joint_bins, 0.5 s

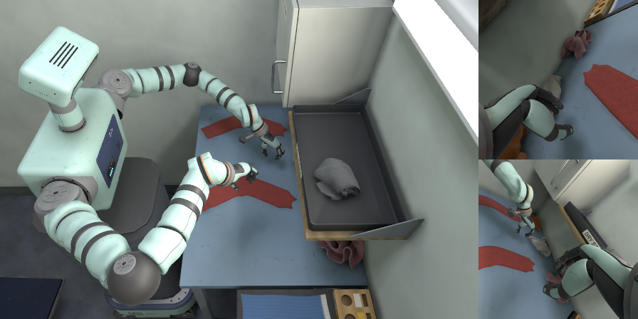R joints 98 66 -82 121 83 -60 71, 479 -78 302, 11 7 -99, 82 56 13, 31, tips 13 18 105, 18 61 105, 3 62 105. L joints 61 53 -65 86 69 -54 49, 592 197 96, 1 -1 -100, -94 34 -1, 31, tips 12 -17 104, 18 -61 105, 3 -61 105. Torso joints 286. Base. Camera 485 -621 1072, -2 63 -77, 100 0 -2

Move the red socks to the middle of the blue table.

111 86 116 133 90 128 148 98 128 128 128 128 128 128 128 128 128 127 122 128 107 121 123 145 99 128 128 128 128 128 128 128 128 128 128 128 128 128
